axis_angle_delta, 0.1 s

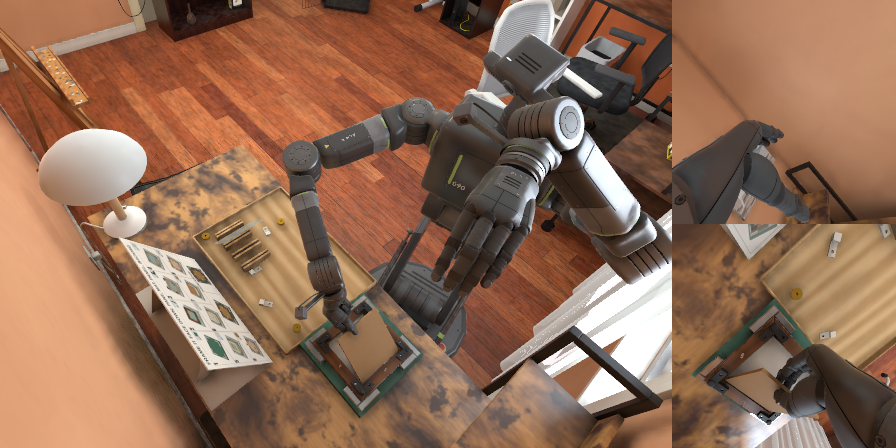R 487 -84 121, 0 83 -56, -13 -55 -82, 1, tips 15 38 124, 23 54 125, 6 54 125, -10 42 56, -22 42 51. L 569 38 710, 59 0 -81, -81 0 -59, 96, tips 15 12 123, 21 -106 124, 4 -106 125, -13 -107 122, -28 -104 102. Base. Camera 893 35 1145, -53 -27 -81, -56 82 8

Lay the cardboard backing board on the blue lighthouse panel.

right position: 0.0 0.0 0.0; gripper: 0.2; thumb: 0.0 -0.1 0.0; index: 0.0 0.1 0.0; middle: 0.0 0.1 0.0; ring: 0.0 0.0 0.1; little: 0.1 0.0 0.0
left position: 0.0 0.0 0.0
base: 0.0 0.0 0.0
